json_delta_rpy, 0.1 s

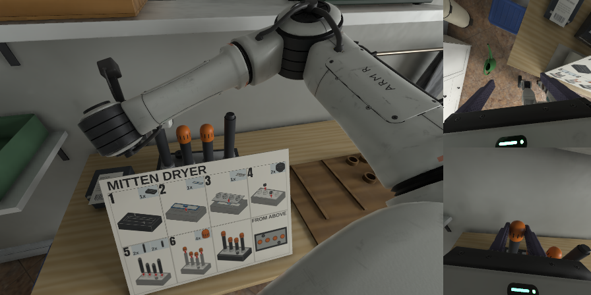R 614 -124 310, 84 -37 -40, -41 -91 -1, 40. L 381 260 276, 0 0 -100, 20 -98 0, 128. Base. Head -32 42. Camera 141 -44 570, 63 -39 -67, -53 -85 0

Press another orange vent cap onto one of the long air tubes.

{"right": {"position": {"x": -0.4, "y": -0.2, "z": -2.6}, "grip": 0.24}}
